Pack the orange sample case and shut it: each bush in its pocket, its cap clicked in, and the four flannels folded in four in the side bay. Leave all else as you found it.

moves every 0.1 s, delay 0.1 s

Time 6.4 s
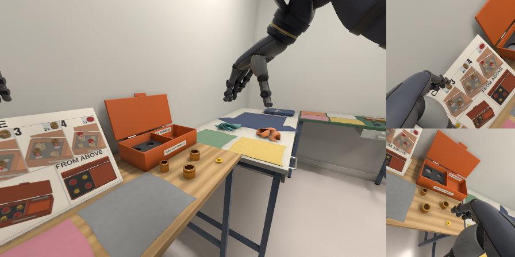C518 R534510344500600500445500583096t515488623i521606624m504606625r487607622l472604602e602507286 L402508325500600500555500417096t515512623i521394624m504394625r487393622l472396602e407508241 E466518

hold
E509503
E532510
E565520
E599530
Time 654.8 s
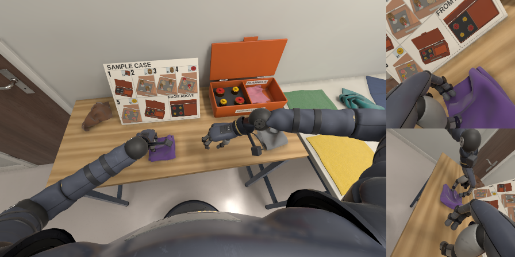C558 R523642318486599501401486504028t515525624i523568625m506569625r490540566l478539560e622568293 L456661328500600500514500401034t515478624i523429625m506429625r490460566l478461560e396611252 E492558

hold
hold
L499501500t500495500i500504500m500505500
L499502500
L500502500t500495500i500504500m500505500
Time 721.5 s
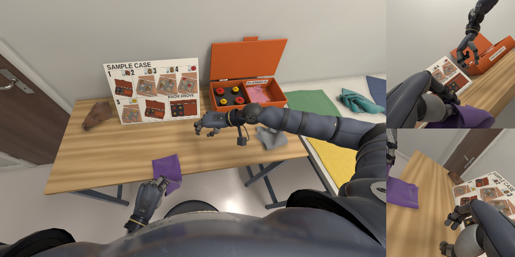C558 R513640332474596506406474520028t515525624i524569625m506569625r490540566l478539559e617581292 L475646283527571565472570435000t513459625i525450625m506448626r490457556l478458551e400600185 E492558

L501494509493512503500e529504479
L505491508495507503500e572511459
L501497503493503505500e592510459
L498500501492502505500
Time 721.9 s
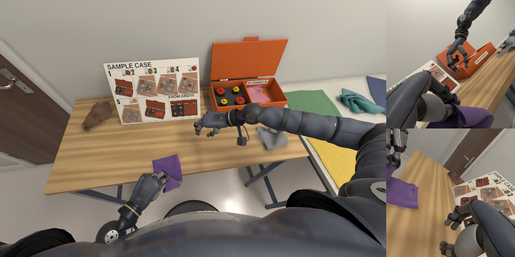C558 R514640332475597506406474520028t515525624i524569625m506569625r490540566l478539559e618581292 L476643286532577554460563434000t513459625i525451625m506448626r490457556l478458551e424603173 E492558

L497501502491501505500
L497499507490502506500
L498498509487502508500
L500497509485501510500
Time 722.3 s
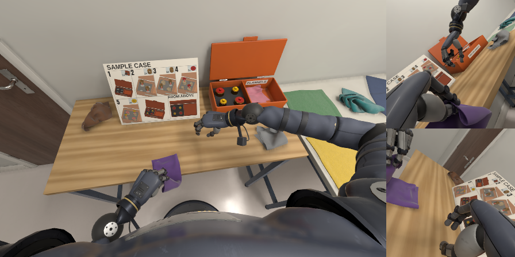C558 R514640332475597506406474520028t515525624i524569625m506569625r490540566l478539559e618581292 L475644287526587542453549427000t514459625i525451625m506448626r490457556l478458551e444608173 E492558

L501497509485501510500e526523527
L500497510485501509500e509525533
L498498511485500509500e501526537
L498499511485498508500e500524540
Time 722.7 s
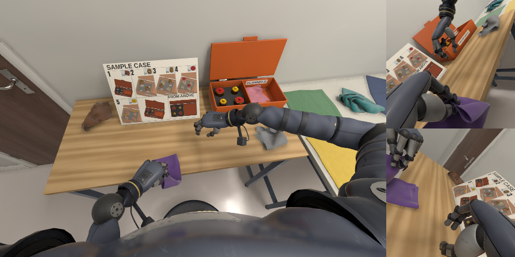C558 R513640332474596506406474520028t515525624i524569625m506569625r490540566l478539559e617581292 L474643290514597521447525419000t514459625i525451625m506448626r490457556l478458551e450618186 E492558

L499500511485496508500e498523542
L500500512485494507500e497520544
L499501512485493507500e497517544
L498502512486492507500e497514544
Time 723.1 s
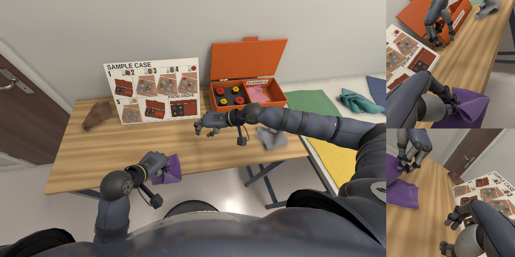C558 R513640332474597506406474520028t515525624i524569625m506569625r490540566l478539559e617581292 L473644294502600500452501412000t514459625i525451625m506448626r490457556l478458551e450627204 E492558

L498503512487491507500e496512543
L498503513487491506500e495509543
L498502513487491506500e494506543
L499502512488492506500e493504540
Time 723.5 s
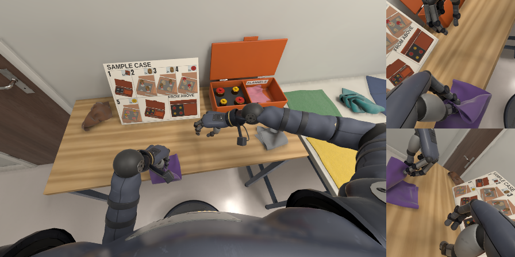C558 R513640332475597506406474520028t515525624i524569625m506569625r490540566l478539559e618581292 L472645299494598480464480409000t514459625i525451625m506448626r490457556l478458551e448631222 E492558

L499502510489493505500e493502534
Le495500520
L499500502498499501500
hold
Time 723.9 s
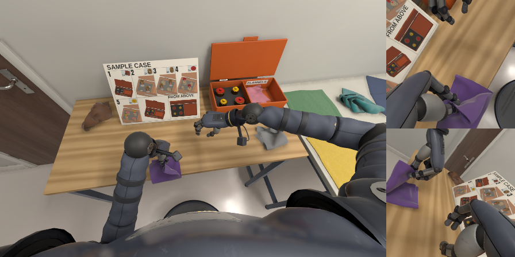C558 R513640332474597506406474520028t515525624i524569625m506569625r490540566l478539559e618581291 L472645301491594468473466410000t514458625i525451625m506448626r490457556l478458551e446631231 E492558

L500500499500500500500
hold
hold
L499502504496496500500e497500509
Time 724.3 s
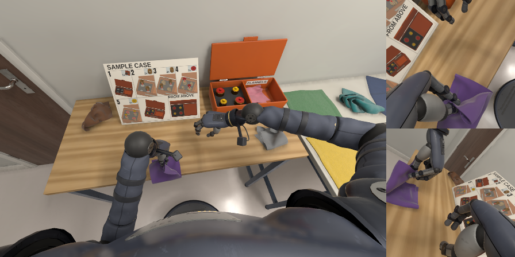C558 R513640332474597506406474520028t515525624i524569625m506569625r490540566l478539559e617581292 L471645302490594468473466410000t514458625i525451625m506448626r490457556l478458551e446631232 E492558

L499504506493491500500e494499519
L498505508491489501500e493499523
L497506509490488501500e492498524
L498506511489487500500e477494530
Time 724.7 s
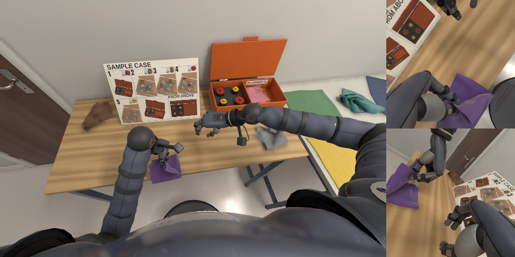C558 R513640332474597506406474520028t515525624i524569625m506569625r490540566l478539559e618581292 L471647304494590457485457411000t514458625i525451625m506447626r490457556l478458551e443630240 E492558

L499506510489487500500e444485543
L496506509489487501500e446482541
L493507508488487501500e471486529
L496508508488487500500e489490520
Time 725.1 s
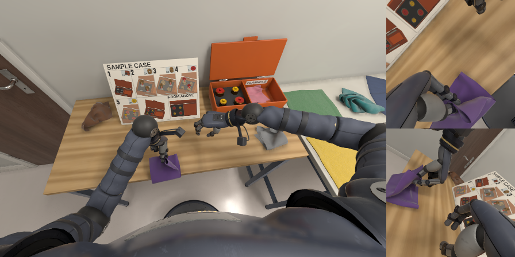C558 R514640332475597506406474520028t515525624i524569625m506569625r490540566l478539559e618581291 L470649307503582443502443418000t514458625i525450625m506447627r490457556l478458551e426625255 E492558

L498508508489488499500e492492517
L498509508489489498500e495493514
L497511508488489498500e500495512
L496511507489490497500e502496510
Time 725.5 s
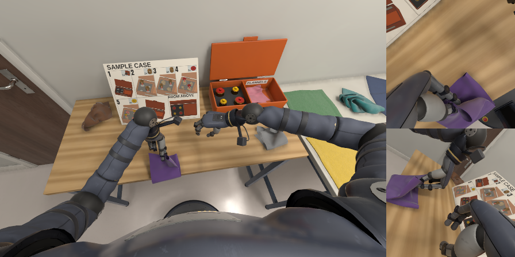C558 R513640332474596506406474520028t515525624i524569625m506569625r490540566l478539559e617581292 L469653310515571431514429431000t514458625i525450626m506447627r490457556l478458551e424622262 E492558

L497509505491492497500e499496509
L499505503495495499500e498497506
L500502501498498500500
hold
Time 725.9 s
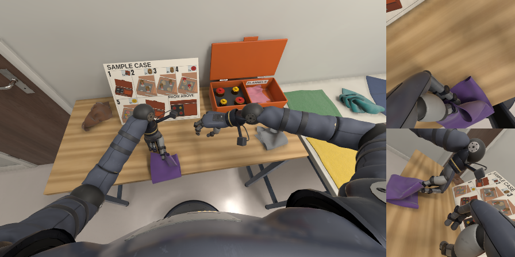C558 R513640332475597506406474520028t515525624i524569625m506569625r490540566l478539559e618581292 L469656312524562425519422441000t514458625i525450626m506447627r490457556l478458551e424621264 E492558

hold
hold
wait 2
L501503499500499506500
L503507497499498512500e498494511
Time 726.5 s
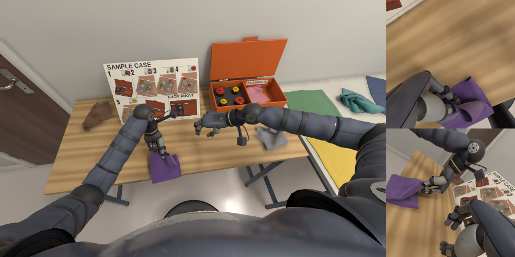C558 R513640332474597506406474520028t515525624i524569625m506569625r490540566l478539559e618581292 L469656312524562425519422441000t514458625i525450626m506447627r490457556l478458551e424621265 E492558

L504509497498498515500e494490517
L502509498499497514500e493488518
L502506498500498509500e497493511
hold
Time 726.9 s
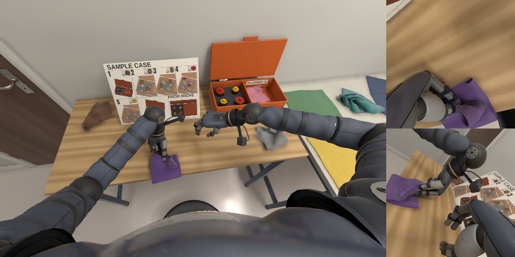C558 R513640332474597506406474520028t515525624i524569625m506569625r490540566l478539559e617581291 L470660311514565425537426443000t513458625i525450626m506447627r490457556l478458551e422617270 E492558

hold
hold
L500499500t508457474
L501499499t506469484i495513494m499514490r500501502l500501501
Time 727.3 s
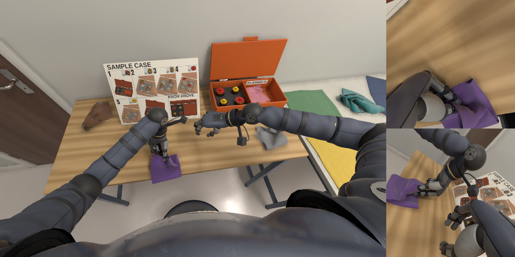C558 R513640332474597506406474520028t515525624i524569625m506569625r490540566l478539559e618581292 L470660311513565425538427443000t513458625i525450625m506447627r490457556l478458551e422617271 E492558

L501498499t503495496i499496499m500498496r500502507l501502505e498498502
L501498499t502515499i500484501m501486498r500502506l500501506e497497503
L500498499t502518499i498481500m502485499l501502507e497498502
L500498498t501520500i498482499m501486501r500500502e498499501
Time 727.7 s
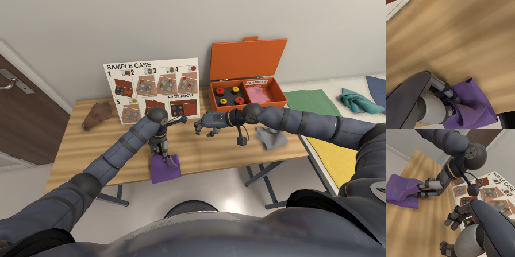C558 R513640332474597506406474520028t515525624i524569625m506569625r490540566l478539559e618581292 L470659310513565425538427443007t515462624i525442626m506440624r490459562l478460556e421616271 E492558

L501498498t500509500i498493499m500495501r500500502e498499501
Lt500502501i500499500r500500502l500500501e499498501
L501498499r500500502
L501498498m500501500r500500502
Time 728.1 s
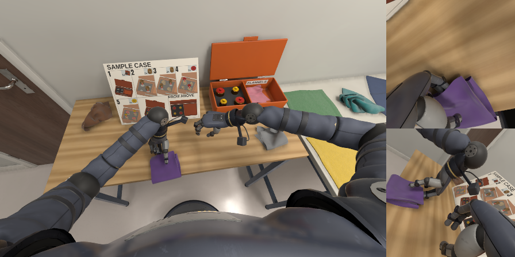C558 R513640332474597506406474520028t515525624i524569625m506569625r490540566l478539559e618581292 L471659310513565425538427443030t515476624i524431625m506431625r490460564l479461559e420616272 E492558

Lr500500502
hold
hold
L498499506500501499500e495495506
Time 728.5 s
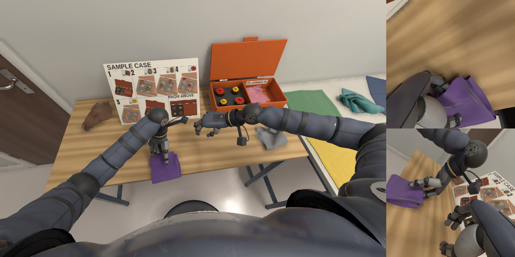C558 R513640332474597506406474520028t515525624i524569625m506569625r490540566l478539559e618581292 L471658309513565425538427443029t515475625i524432625m506432625r490460566l479461559e420616271 E492558

L496497512501502498500e492491511
L495496517502503497500e490487513
L494495518503504496500e489485513
L494493518504505496500e487483513
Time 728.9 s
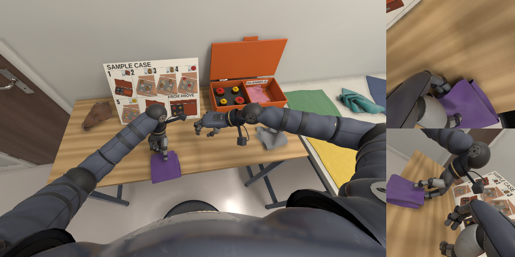C558 R513640332474597506406474520028t515525624i524569625m506569625r490540566l478539559e618581292 L469657314512566426533427441029t515475625i524432625m506432625r490460566l479461559e417611277 E492558

L495491517505506495500e485483512
L496488512508508495500e482484508
L497486506510510496500e483489502
L498484503511511496500
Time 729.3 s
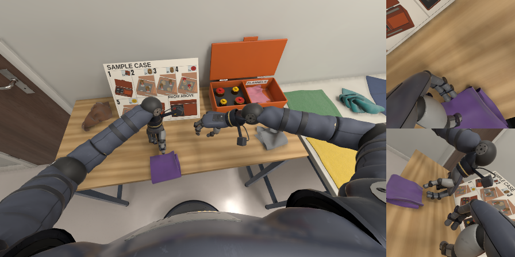C558 R513640332474597506406474520028t515525624i524569625m506569625r490540566l478539559e618581291 L467653321509572431522431431029t515475625i524432625m506432625r490460566l479461559e410604280 E492558

L499484503510511496500
L499486503509510496500
L499489503507508497500
L499494502504505498500
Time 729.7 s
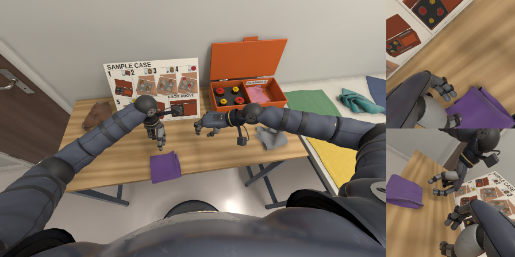C558 R513640332474597506406474520028t515525624i524569625m506569625r490540566l478539559e618581292 L467647322503581441506441420029t515475625i524432625m506432625r490460566l479461559e405602279 E492558

hold
hold
hold
Re500494504 L500499499
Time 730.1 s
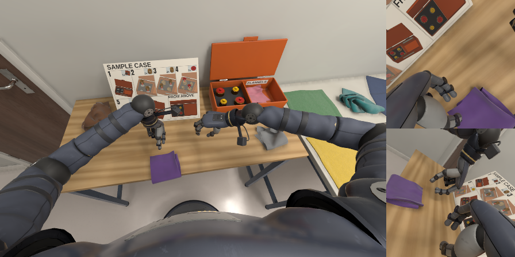C558 R513640332474597506406474520028t515525624i524569625m506569625r490540566l478539559e618581292 L466646323503582443503443418029t515475625i524432625m506432625r490460566l479461559e405602278 E492558

Re500486509
Re499480513 L500500500
Re499477514
Re497478514
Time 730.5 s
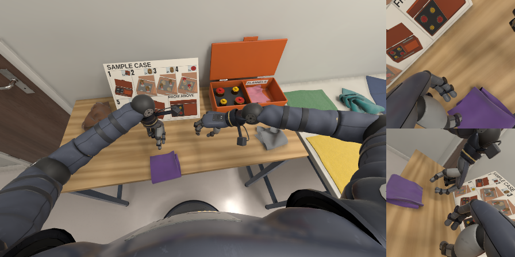C558 R513640332475597506406474520028t515525624i524569625m506569625r490540566l478539559e617573296 L466646323503582443503443418029t515475625i524432625m506432625r490460566l479461559e405602278 E492558

Re497478513
Re495478514
Re494477514
Re493476514
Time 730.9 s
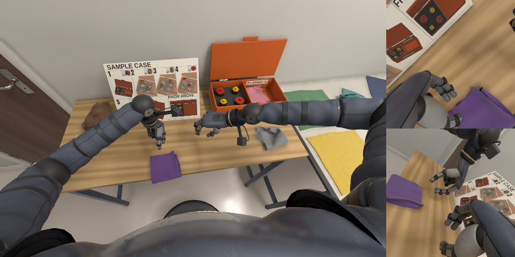C558 R513640332474596506406474520028t515525624i524569625m506569625r490540566l478539559e615564302 L466646323503582443503443418029t515475625i524432625m506432625r490460566l479461559e405602278 E492558

Re491477514
Re490476515
Re487475515 Le500500500
Re486476515
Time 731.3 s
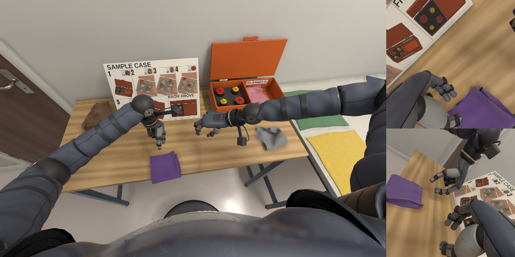C558 R513640332474596506406474520028t515525624i524569625m506569625r490540566l478539559e611554308 L466646323503582443503443418029t515475625i524432625m506432625r490460566l479461559e405602278 E492558

Re489483510
Re493490506
Re494491505
Re495491505
